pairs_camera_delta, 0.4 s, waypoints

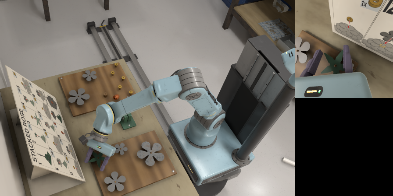R -224 237 1235, -41 91 5, -89 -41 21, 57. Camera 1166, 11 -60 -79

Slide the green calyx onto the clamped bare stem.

position x=-1 y=+1 z=+0 grip=-14
